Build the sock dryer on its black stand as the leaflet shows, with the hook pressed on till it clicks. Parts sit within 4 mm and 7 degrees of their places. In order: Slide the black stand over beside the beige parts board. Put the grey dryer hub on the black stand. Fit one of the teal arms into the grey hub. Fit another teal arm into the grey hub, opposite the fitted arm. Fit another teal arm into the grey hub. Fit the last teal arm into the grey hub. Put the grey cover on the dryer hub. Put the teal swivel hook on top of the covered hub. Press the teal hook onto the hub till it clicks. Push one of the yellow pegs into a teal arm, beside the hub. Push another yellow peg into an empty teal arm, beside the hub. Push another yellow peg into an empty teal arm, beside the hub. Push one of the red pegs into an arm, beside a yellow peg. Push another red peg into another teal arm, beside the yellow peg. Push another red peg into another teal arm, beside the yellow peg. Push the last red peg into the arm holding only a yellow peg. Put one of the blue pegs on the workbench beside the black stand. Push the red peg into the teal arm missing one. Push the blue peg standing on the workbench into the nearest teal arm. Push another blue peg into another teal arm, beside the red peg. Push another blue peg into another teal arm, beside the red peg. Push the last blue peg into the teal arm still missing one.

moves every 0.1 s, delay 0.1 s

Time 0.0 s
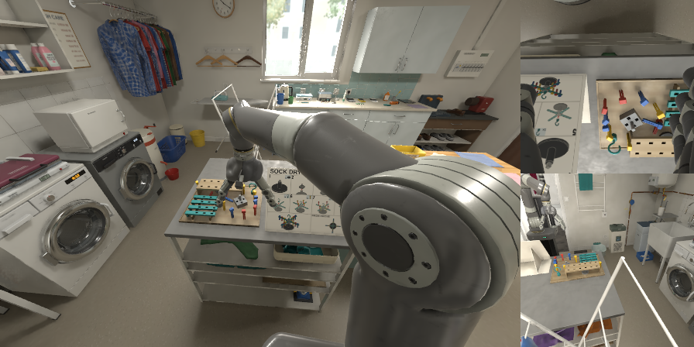C536 R489607362500600500401500514153t500408676i530590678m500590678r470590678e536530275

hold
R500498500
R500494500e500494500
R500488500e500487500
R501483500e500482500
R501478500e500480500
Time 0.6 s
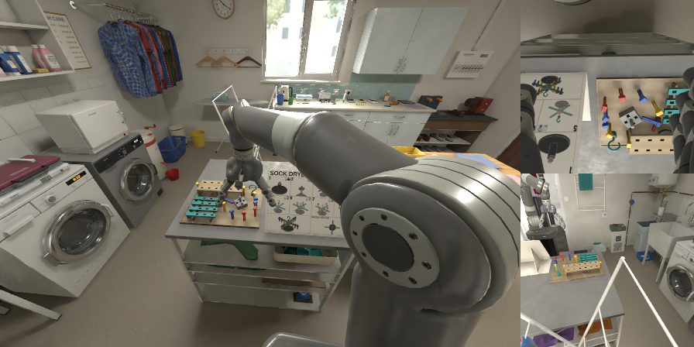C536 R489607362500600500401500514153t500408676i530590678m500590678r470590678e536530275

R500474500e500479500
R500476500e500479500
R500478500e500480500
R500481500e500480500
R500481500e500480500
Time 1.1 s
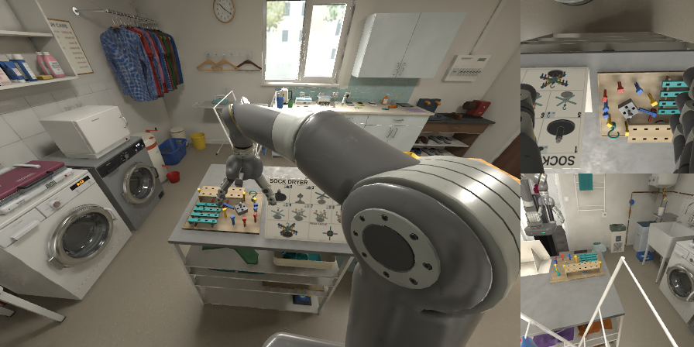C536 R489605362500600500401500514153t500408676i530590678m500590678r470590678e536530275

R500480500e500480500
R500479500e500480500
R500480500e500480500
R501480500e500480500
R501481500e500480500
